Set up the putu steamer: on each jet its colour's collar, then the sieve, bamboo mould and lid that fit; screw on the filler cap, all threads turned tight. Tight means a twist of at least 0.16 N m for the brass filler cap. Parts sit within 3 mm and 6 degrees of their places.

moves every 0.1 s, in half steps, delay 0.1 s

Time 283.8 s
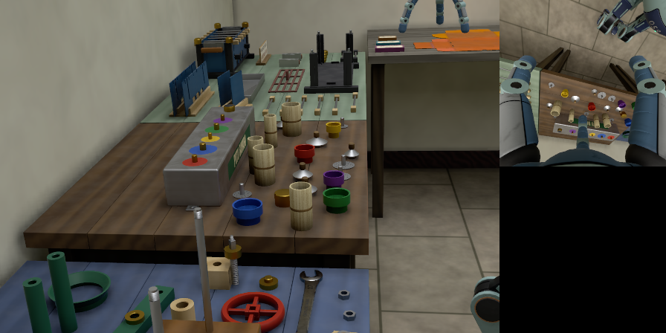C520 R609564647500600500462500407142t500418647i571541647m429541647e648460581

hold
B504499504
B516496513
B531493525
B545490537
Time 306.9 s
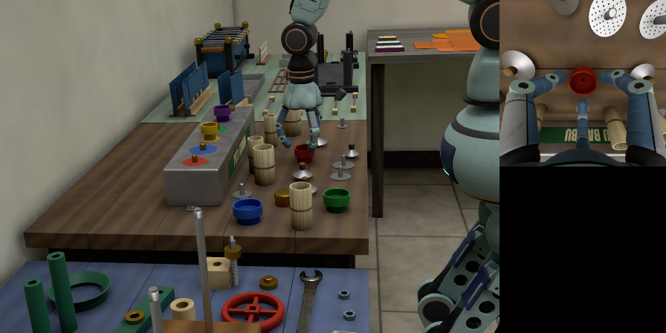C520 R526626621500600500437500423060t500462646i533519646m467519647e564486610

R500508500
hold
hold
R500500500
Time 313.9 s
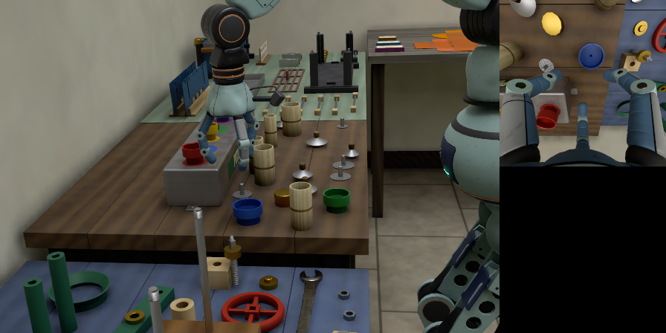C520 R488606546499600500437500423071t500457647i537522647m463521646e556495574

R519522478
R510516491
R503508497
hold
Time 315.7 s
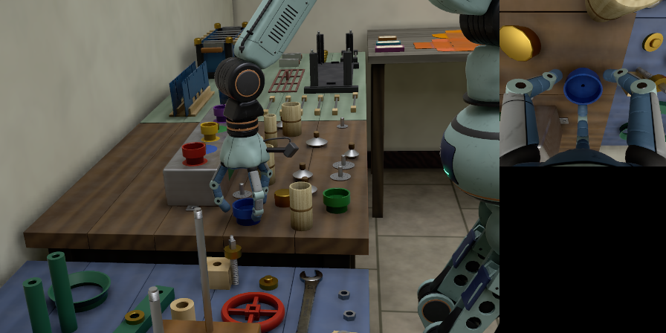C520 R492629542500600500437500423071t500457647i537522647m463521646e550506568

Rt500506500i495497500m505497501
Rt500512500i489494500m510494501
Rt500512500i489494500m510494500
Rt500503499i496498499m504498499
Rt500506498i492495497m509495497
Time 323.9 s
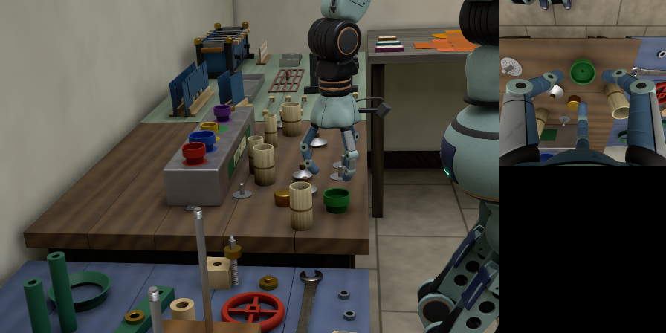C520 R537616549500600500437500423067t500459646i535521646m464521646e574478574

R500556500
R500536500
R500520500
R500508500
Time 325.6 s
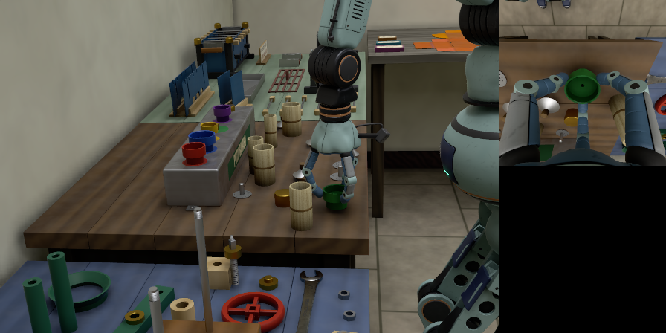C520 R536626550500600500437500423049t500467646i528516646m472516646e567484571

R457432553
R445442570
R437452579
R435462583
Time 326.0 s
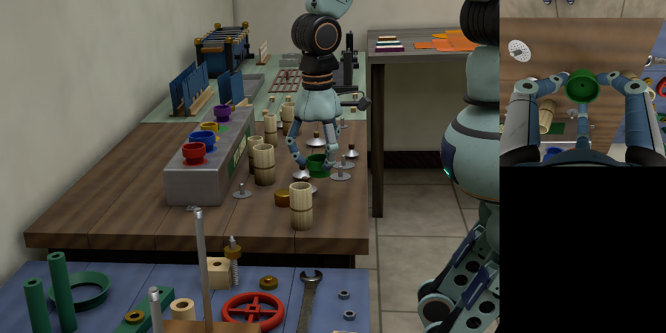C520 R528612561500600499437499423049t500467646i527516646m472516646e573477581

R434470585
R432474586
R431478588
R431480588
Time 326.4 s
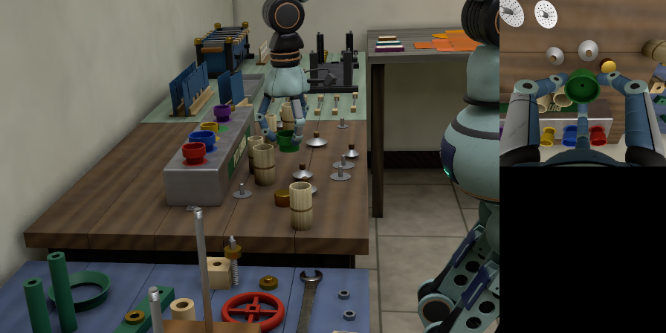C520 R513604579500600499437499422049t500467646i527516646m472516646e571478589

R432482586
R431482588
R430482589
R431482588
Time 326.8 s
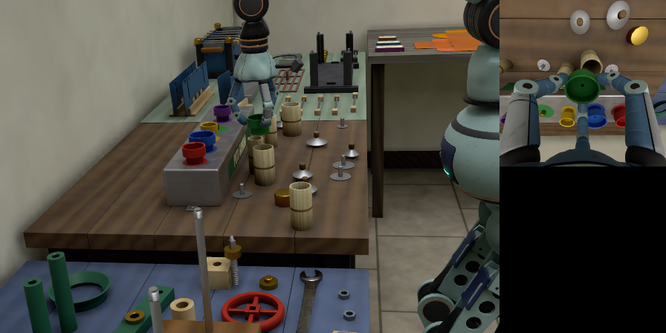C520 R498600598500600499437499422049t500467646i527516646m472516646e565483597

R431484588
R431488588
R439498580
R444504572i485492495m515489494
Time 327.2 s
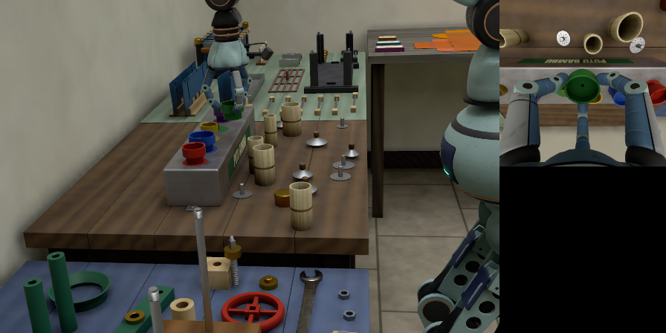C520 R483597617500600499437499422049t500467646i527516646m472516646e558491605

R461510548
R480514526
R493512510
R497506503
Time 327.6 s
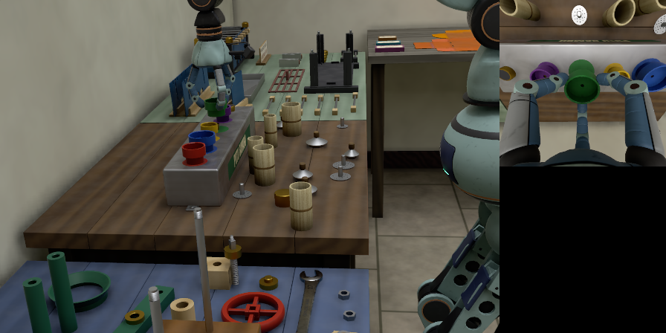C520 R474599628500600499437500422048t500467646i527516646m472515646e552500611

hold
hold
R501500498
hold
hold
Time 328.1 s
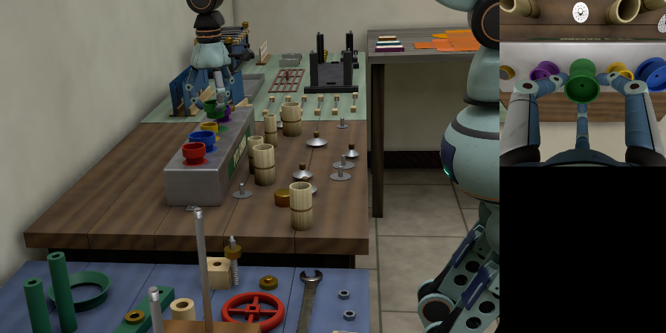C520 R474600628500600500437500422048t500467646i527516646m472515646e551501611

hold
R500510500
R501520498
R501524498
R500522500
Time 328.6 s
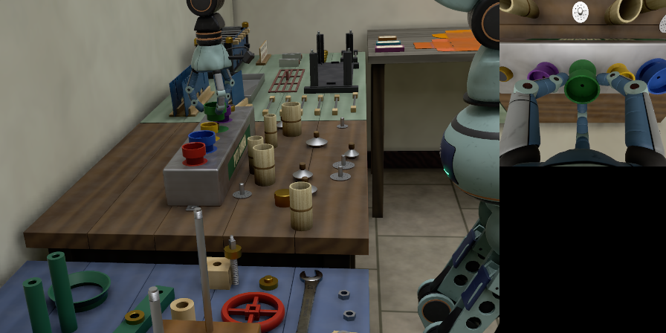C520 R474602628500600500437500422048t500467646i527516646m472515646e551502611

R500520500
R500518500
R500516500
R500514500i486491495m516491494
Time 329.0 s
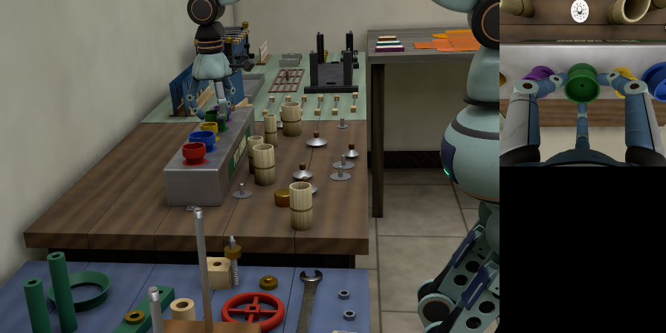C520 R474606628500600499437500422048t500467646i527516646m472515646e549504611

R500508500
hold
hold
Rt500507498i493495498m508495498
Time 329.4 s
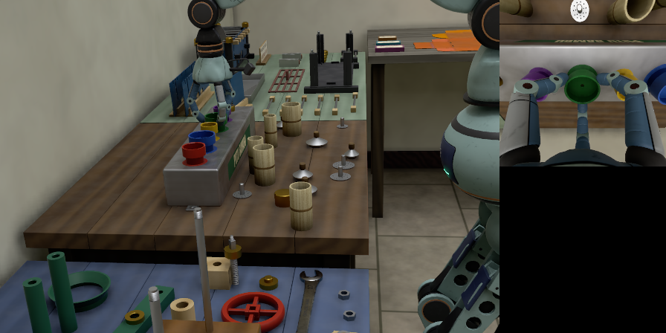C520 R474608628500600500437500422049t500467646i528516646m472516646e549504611

Rt500499500i499500500m500499500
Rt500498500i502501500m498501500
Rt500496500i503502500m497502500
Rt500496500i503502500m497502500
Rt500497500
Ri503502500m498501500
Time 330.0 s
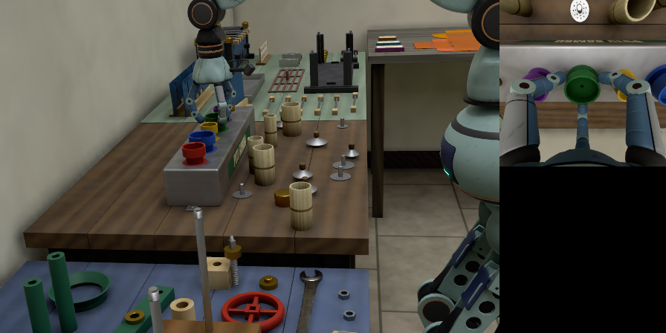C520 R474608628500600500437500422057t500463646i531518646m468518646e549504611

Rm498501500
R500494500t500499500
R500482500m499501500
R508464497
R519446491
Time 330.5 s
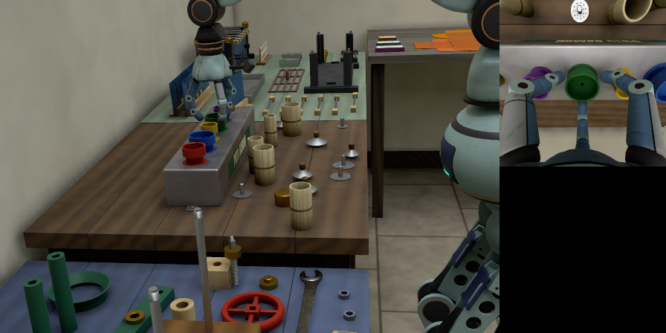C520 R474606628500600500437500422061t500461646i533519646m466519646e549504611

R543452477
R570476461
R586500453
R591516453
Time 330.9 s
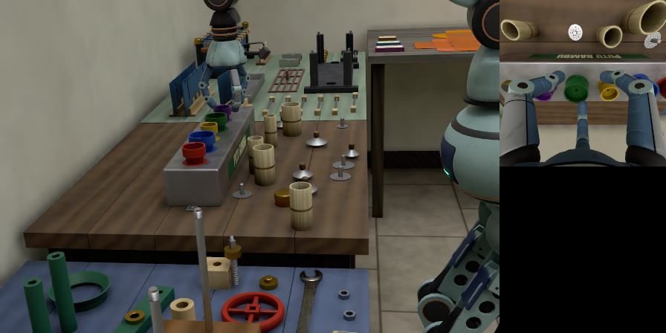C520 R486598622499600500437499422062t500461646i533519646m466519646e557492608

R588526454
R589530452
R588532454
R588536454
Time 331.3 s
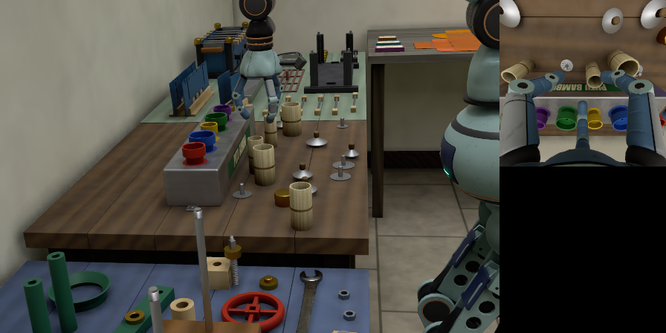C520 R505604612499600500437499422062t500461646i533519646m466519646e567482603

R586536455
R584536454
R586536455
R586536455
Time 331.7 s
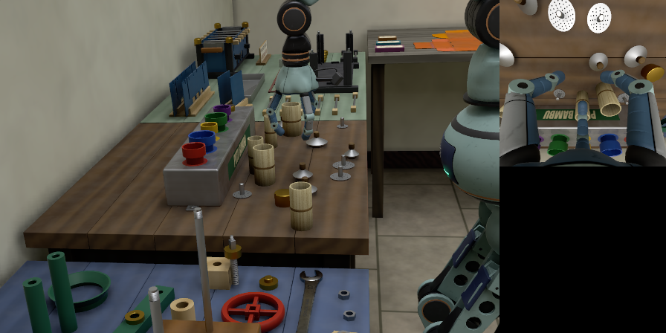C520 R524612602499600500437499422062t500461646i533519646m466519646e572477600

R579532459
R571528463
R551520472
R532514481
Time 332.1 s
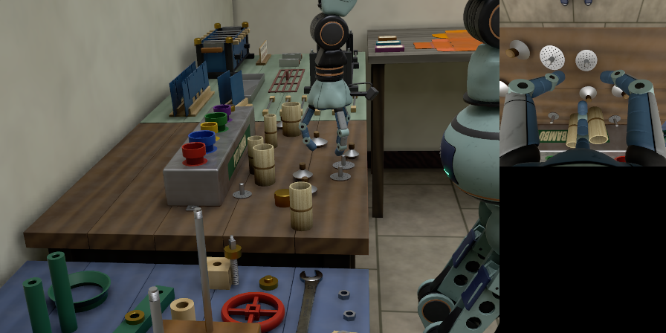C520 R540618594500600500437500422062t500461646i533519646m466519646e574475596

R517508490
R506504496
R503502499
hold
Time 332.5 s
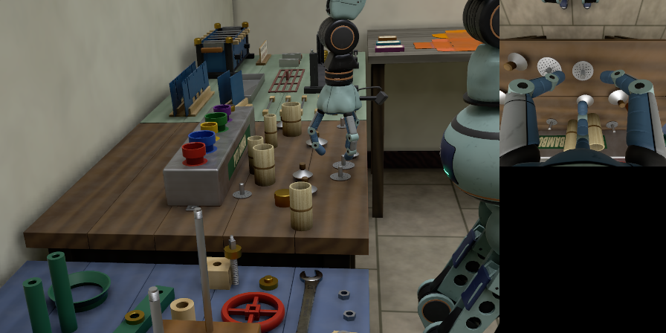C520 R544620592500600500437500423062t500461646i533519646m466519646e574476595

hold
hold
R500510500t500511500i491494500m510494500
R501522498
R500536500t500511500i490494500m510494500
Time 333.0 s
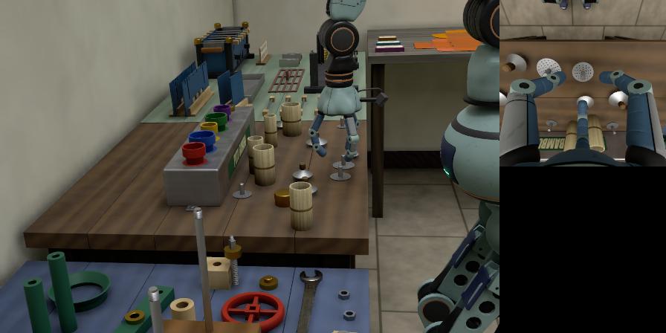C520 R544621592500600500437500423053t500466646i530517646m470517647e573476595

R500544500t500502499i497499499m503499499
R500536500t500506498i492496497m508495497
R500520500t500501500i498499500m502499500
Rt500506499i492495498m508495498
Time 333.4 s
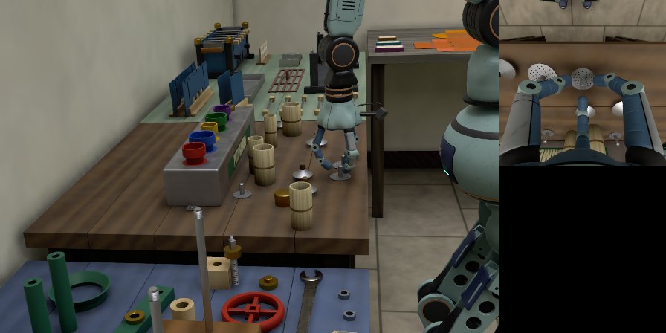C520 R544629592500600500437500422034t500474645i521513645m479512645e566482594

R500502500t500509497i488493495m512493495
Rt500499501i500500501m500500501
Rt500503500i497498499m504498499
R500500500t500499503i503502504m497502504
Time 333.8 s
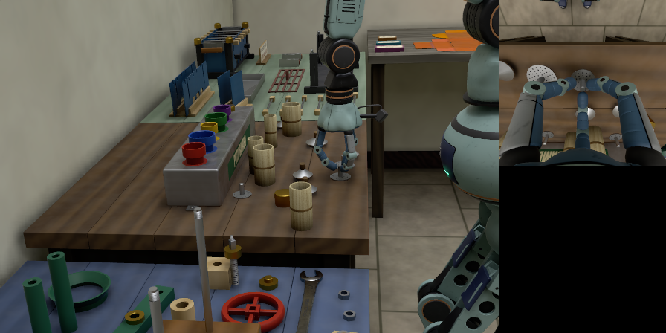C520 R544630592500600500437500422021t500479645i515509643m485508644e565483594

Rm500500502
Rt500502501i500500502m500500502
Rt500504500i498499501m503499501
Rt500505500i497498500m504498500
Rt500504500i496498500m504498500
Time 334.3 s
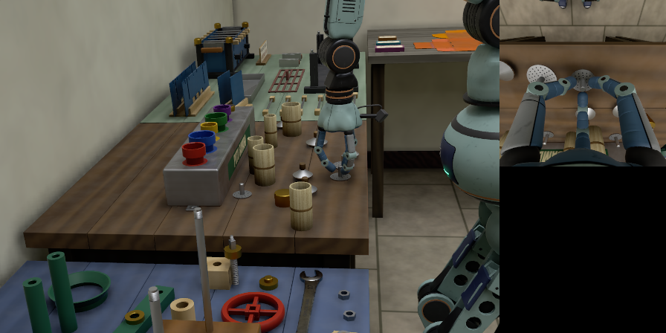C520 R544630592500600500437500422021t500481646i516509646m485509646e565483594

Rt500504500i496498500m504497500
Rt500504500i496498500m504498500
Rt500504500i496498500m504497500
Rt500504500i496497500m505497500
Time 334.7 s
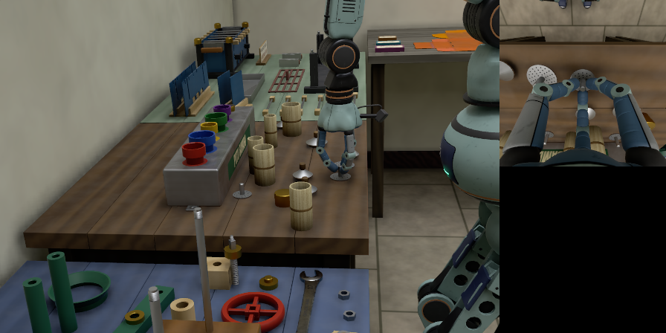C520 R544630592500600500437500422011t500486646i512507646m489506647e565483594

Rt500501500i499499500m501499500
Rt500505497i493496495m507496495
Rt500510494i486492491m514492490
Rt500514492i483490488m518490487
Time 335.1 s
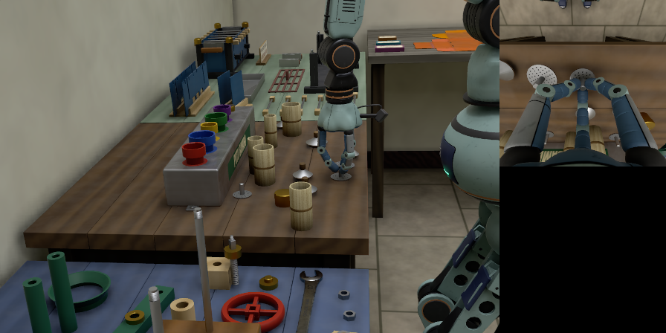C520 R544630592500600500437500422007t500488647i510506647m491505647e565483594

R500498500t500513493m516491489
R497490501
R491476505
R474462515500494500500
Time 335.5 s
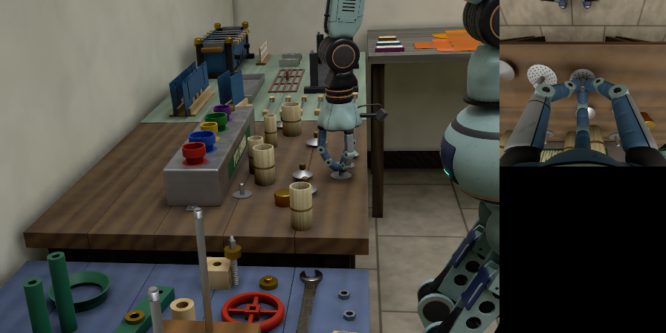C520 R544629592500600500437500422005t500489646i509506646m492504646e566482594

R455450524500490500500
R437446534500486500500
R426446539500484500500
R420450543500484500500
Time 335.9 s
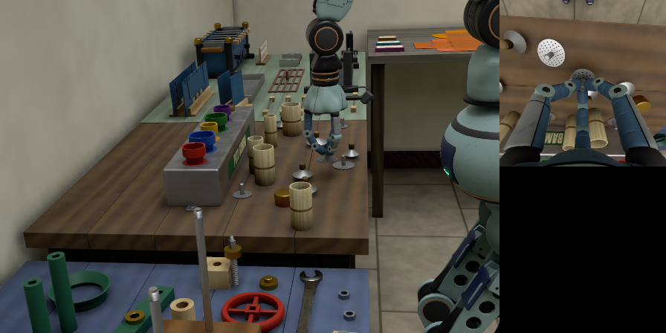C520 R535619596500600499442499418005t500489646i509506646m492504646e572477597

R417456544500486500500
R416460546502486501500
R414460547502484501500
R414460545500484500500
